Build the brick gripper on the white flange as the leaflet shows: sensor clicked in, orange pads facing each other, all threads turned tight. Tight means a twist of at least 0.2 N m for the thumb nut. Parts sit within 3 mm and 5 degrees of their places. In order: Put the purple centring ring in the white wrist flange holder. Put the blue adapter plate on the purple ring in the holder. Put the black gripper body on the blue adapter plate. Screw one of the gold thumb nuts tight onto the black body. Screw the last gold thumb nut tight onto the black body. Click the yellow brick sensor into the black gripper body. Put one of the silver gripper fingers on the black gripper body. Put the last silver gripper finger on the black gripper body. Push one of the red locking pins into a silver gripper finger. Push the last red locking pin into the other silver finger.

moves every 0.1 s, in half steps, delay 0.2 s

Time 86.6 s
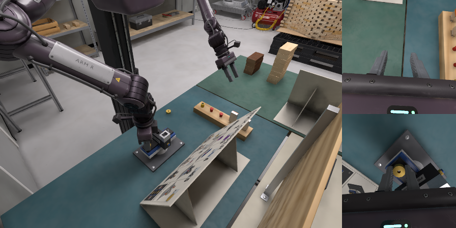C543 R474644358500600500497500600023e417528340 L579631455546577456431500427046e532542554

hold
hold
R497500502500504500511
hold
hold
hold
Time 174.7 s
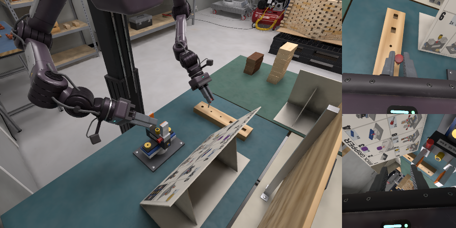C543 R485603350584553512449570550045e384555401 L543635416548566442438479425016e511569531

R583468468 L448496486477490527500
R567480475 L446498487478490529500
R537490488 L445498485479492531500
R511496498 L447498484480492530500
L449498483481492532500
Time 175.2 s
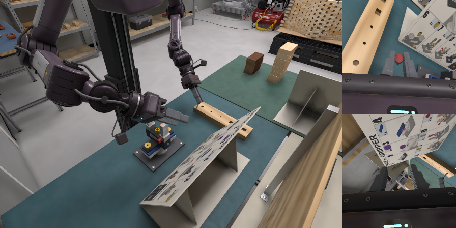C543 R507592340584552513449570550045e396560383 L529634411537563432455448427016e503569533

L451500482484492532500
L452502481484492532500
R501498502 L453500479484492532500
L454500476488492535500
L454500476488492535500
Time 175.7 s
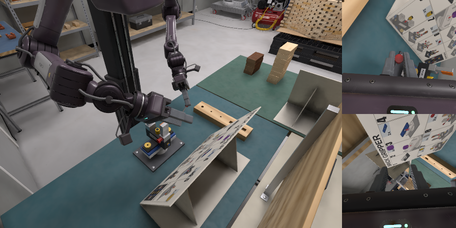C543 R508591339584552512449570550045e397560382 L514634405523559423484424437016e495570532

L453498474488494535500
L456498472490494536500
L459500473493494536500
L458498471493494536500
L460498470494494538500
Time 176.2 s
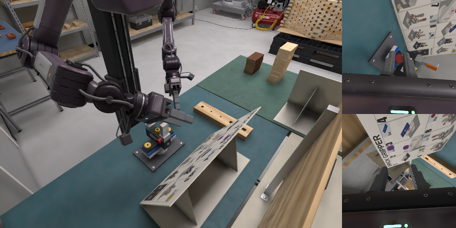C543 R508591339584552512449570550045e397560382 L502634397509557418515418445016e490572526

L460498470494496538500
L461498469496496537500
L465496472498496533500e478504466
L478496482500498521500e484502477
L491498496
